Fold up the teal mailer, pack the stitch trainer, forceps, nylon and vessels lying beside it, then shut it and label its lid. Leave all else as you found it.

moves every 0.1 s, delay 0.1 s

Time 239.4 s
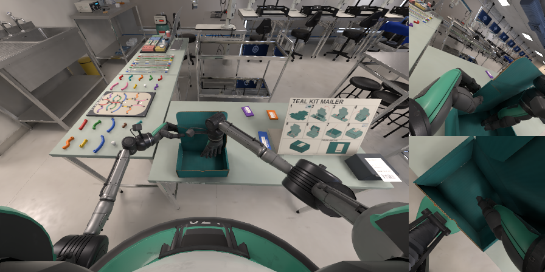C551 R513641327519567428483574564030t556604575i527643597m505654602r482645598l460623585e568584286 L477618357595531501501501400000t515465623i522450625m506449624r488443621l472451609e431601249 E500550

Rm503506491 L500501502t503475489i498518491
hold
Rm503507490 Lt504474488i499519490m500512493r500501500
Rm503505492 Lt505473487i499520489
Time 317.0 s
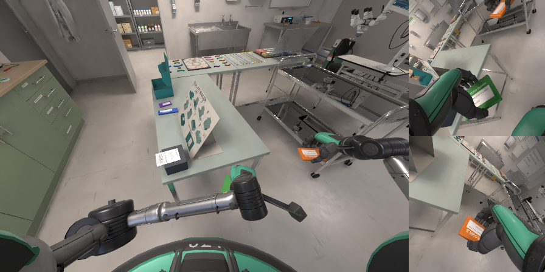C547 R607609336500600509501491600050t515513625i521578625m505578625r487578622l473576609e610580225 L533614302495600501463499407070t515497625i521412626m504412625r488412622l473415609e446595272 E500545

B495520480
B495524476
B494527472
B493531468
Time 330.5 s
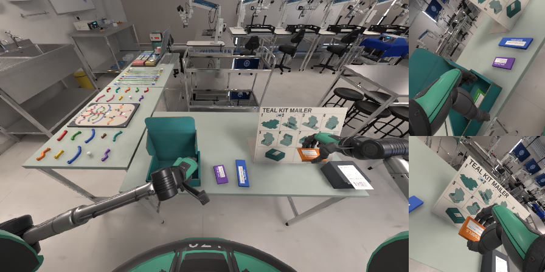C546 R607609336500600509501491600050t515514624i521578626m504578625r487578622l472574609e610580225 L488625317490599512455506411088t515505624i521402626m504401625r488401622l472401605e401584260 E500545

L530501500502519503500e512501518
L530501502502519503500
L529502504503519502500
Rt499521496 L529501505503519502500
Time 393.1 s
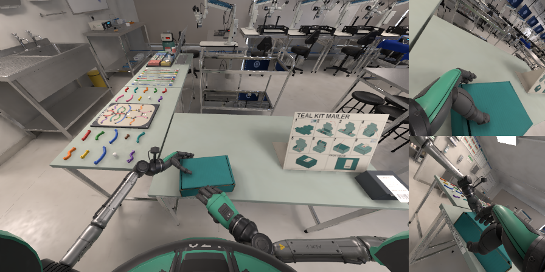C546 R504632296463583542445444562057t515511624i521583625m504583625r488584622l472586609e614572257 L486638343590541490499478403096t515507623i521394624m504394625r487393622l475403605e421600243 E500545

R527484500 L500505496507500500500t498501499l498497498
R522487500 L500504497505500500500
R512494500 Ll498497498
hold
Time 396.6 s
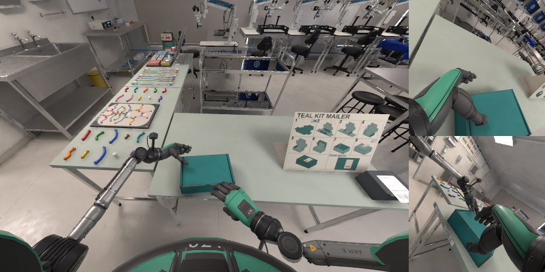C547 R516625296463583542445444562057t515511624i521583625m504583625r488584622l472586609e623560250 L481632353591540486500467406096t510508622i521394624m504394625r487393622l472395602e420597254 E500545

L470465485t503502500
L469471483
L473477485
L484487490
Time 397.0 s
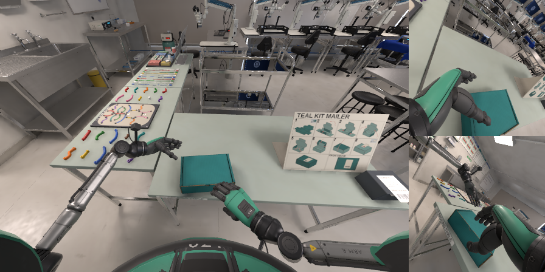C546 R516625296462583542445444562057t515511624i521583625m504583625r488584622l472586609e623560251 L470618348590541486500467406096t515512623i521394624m504394625r487393622l472395602e410594248 E500545

hold
hold
hold
B500499500
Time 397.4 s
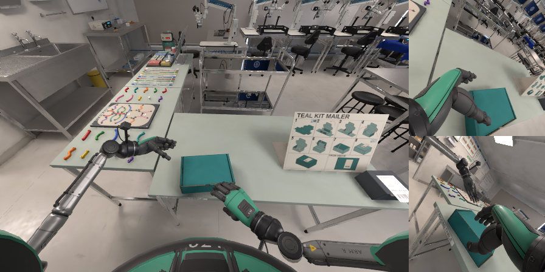C546 R516625296463583542445444562057t515511624i521583625m504583625r488584622l472586609e623560251 L466615346590540486500467406096t515512623i521394624m504394625r487393622l472395602e407592246 E500545

B498495500
L500499500 B496490500
B493484500
B491478500
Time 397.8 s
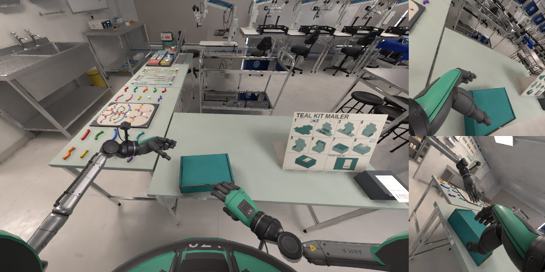C547 R516625296463583541445444562057t515511624i521583625m504583625r488584622l472586609e624560250 L466615346591540486499467406096t515512623i521394624m504394625r487393622l472395602e408592245 E500545

B489473500
B488468500
B486464501
B484460501
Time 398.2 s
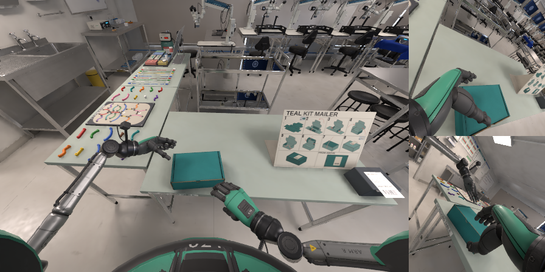C546 R516625296463583542445444562057t515511624i521583625m504583625r488584622l472586609e623560251 L466615346591540486500467406096t515512623i521394624m504394625r487393622l472395602e407592246 E500545

B483457500
B482454500
B481452501
B480450501
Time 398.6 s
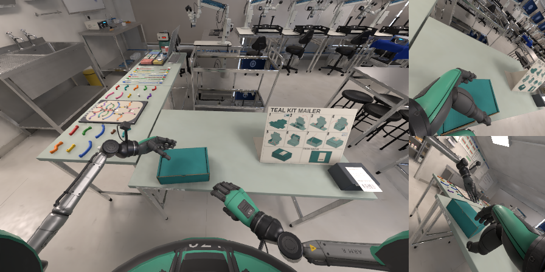C546 R516625296463583542445444562057t515511624i521583625m504583625r488584622l472586609e623560251 L466615346591540486500467406096t515512623i521394624m504394625r487393622l472395602e407592246 E500545

B480449500
B480450500
B481451500
B481451501
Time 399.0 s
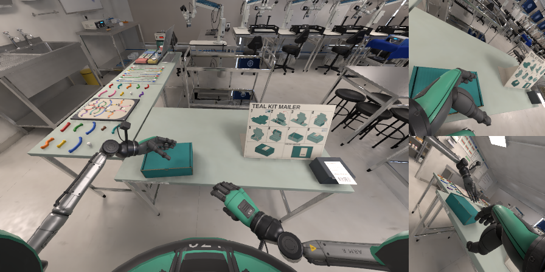C546 R515625296462583542445444562057t515511624i521583625m504583625r488584622l472586609e623560251 L466615346590540486500467406096t515512623i521394624m504394625r487393622l472395602e407592246 E500545

B482453501
B483456500
B484459500
B485462500
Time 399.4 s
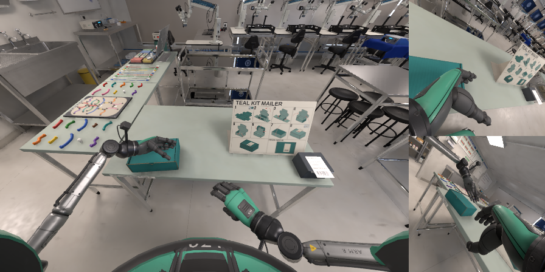C546 R515625296462583542445444562057t515511624i521583625m504583625r488584622l472586609e622560251 L466615346590540486500467406096t515512623i521394624m504394625r487393622l472395602e406592246 E500545

B487467500
B489472500
B491477501
B493482501
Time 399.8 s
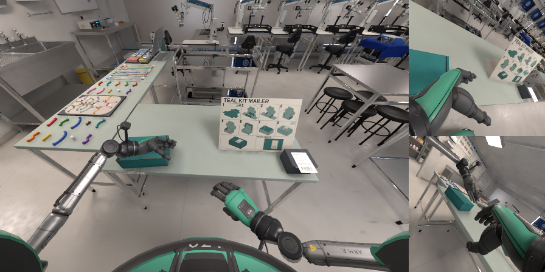C546 R515625296462583542445444562057t515511624i521583625m504583625r488584622l472586609e622560251 L466615346590540486500467406096t515512623i521394624m504394625r487393622l472395602e406592246 E500545

B495488500
B497494500
hold
hold
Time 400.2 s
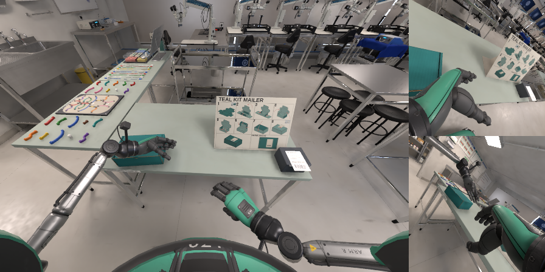C546 R515625296462583542445444562057t515511624i521583625m504583625r488584622l472586609e622560251 L466615346590540486500467406096t515512623i521394624m504394625r487393622l472395602e406592246 E500545

hold
L500500500
hold
hold
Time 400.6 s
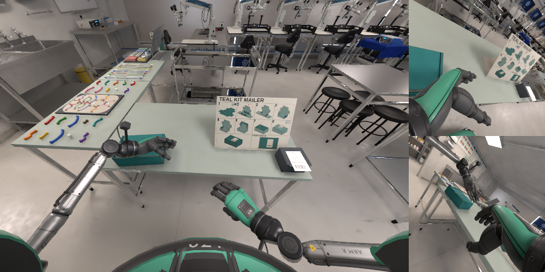C546 R516625296463583542445444562057t515511624i521583625m504583625r488584622l472586609e623560251 L466615346591540486500467406096t515512623i521394624m504394625r487393622l472395602e407592246 E500545

hold
hold
Re500502495
Re500505488
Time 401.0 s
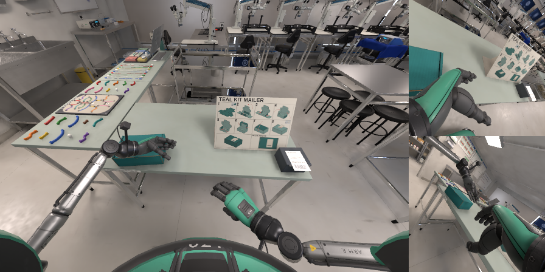C546 R516625296463583542445444562057t515511624i521583625m504583625r488584622l472586609e623560251 L466615346591540486500467406096t515512623i521394624m504394625r487393622l472395602e407592246 E500545

Re500507482
Re500507481
Re499507480
Re498508480
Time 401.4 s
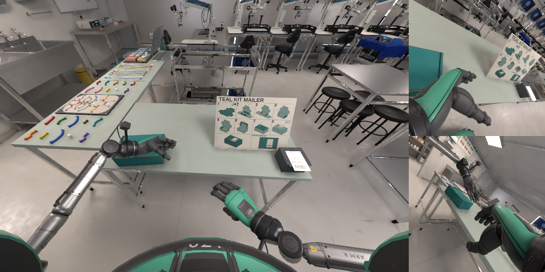C546 R516625296463583541445444562057t515511624i521583625m504583625r488584622l472586609e623562245 L466615346591540486500467406096t515512623i521394624m504394625r487393622l472395602e407592246 E500545

Re497508479
Re497508478
Re495508477
Re494509476
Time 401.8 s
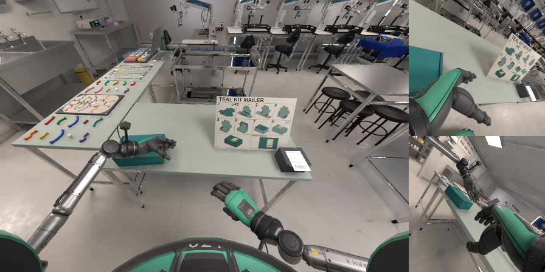C546 R516625296462583541445444562057t515511624i521583625m504583625r488584622l472586609e622566236 L466615346591540486500467406096t515512623i521394624m504394625r487393622l472395602e407592246 E500545

Re493510474
Re491510473
Re489510473
Re488509473
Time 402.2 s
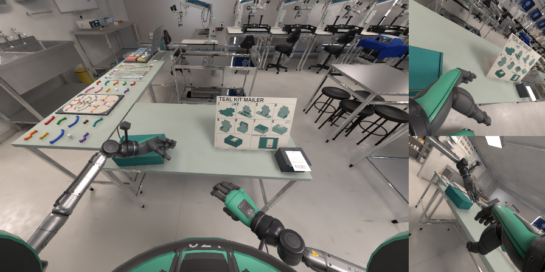C546 R516625296462583541445444562057t515511624i521583625m504583625r488584622l472586609e619569226 L466615346591540486500467406096t515512623i521394624m504394625r487393622l472395602e407592246 E500545

Re487509475
Re488507478
Re488507481
hold
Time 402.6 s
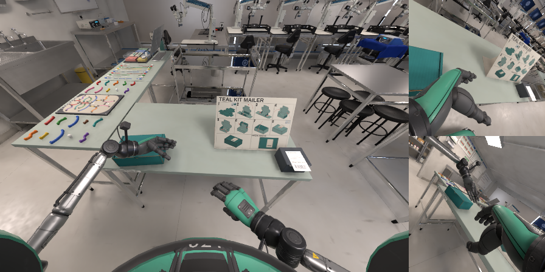C546 R516625296462583541445444562057t515511624i521583625m504583625r488584622l472586609e614573216 L466615346591540486500467406096t515512623i521394624m504394625r487393622l472395602e407592246 E500545

hold
R500499500e498501497
hold
hold
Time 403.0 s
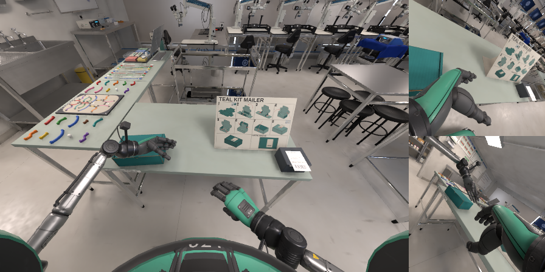C546 R516625296463583542445444562057t515511624i521583625m504583625r488584622l472586609e612574212 L466615346591540486500467406096t515512623i521394624m504394625r487393622l472395602e407592246 E500545

R515500503502503500500t500503500i500498500m500498500r500498500l500499500
R532501507503506501500t500508500i500492500m500493500r500492500l500493500
R545502508504509502500t500512500i500488500m500488500r500488500l500489500
R550503509505511502500t500511500i500488500m500489500r500488500l500489500
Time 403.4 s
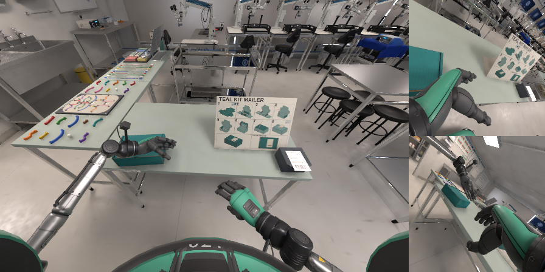C547 R522625297464582545448442563052t515513624i521580625m504580625r488581622l472584610e610572205 L466615346591540486500467406096t515512623i521394624m504394625r487393622l472395602e407592246 E500545

R552504509505512501500t500504500i500498500m499500500r500495500l500494500
R552503510504512500500t501516496i499492498m500497499r500496500l500496500
R552503510504512501500t500501500i500498500m500497500
R552503510505511501500t500506499i500495499m500497500
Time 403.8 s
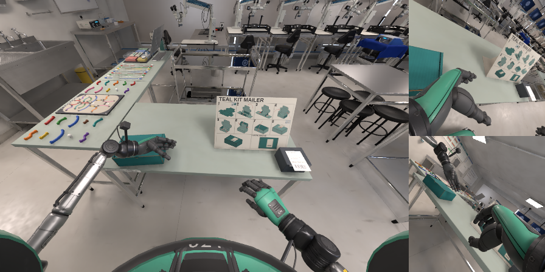C546 R543626302470578555460437567032t515525624i521571625m504573625r488571622l472573610e596571188 L466615346591540486500467406096t515512623i521394624m504394625r487393622l472395602e407592246 E500545

R552503510505511501500t501515496i500490498m500494499
R552502511505512501500t500498500i500501500m500501500e476512496
R552502511505512502500t499493502i500504501m500500501e478514500
R551502511505512502500t499488503e482514503
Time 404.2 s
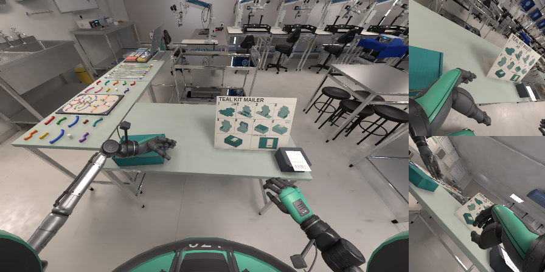C546 R565627306478573564471432568012t516537621i521562624m504567624r488569622l472572609e586574184 L466615346591540486500467406096t515512623i521394624m504394625r487393622l472395602e407592246 E500545

R551502511505512501500e487515507
R551502511504512501500e490515509
R551502510504511501500
R551502510505511501500
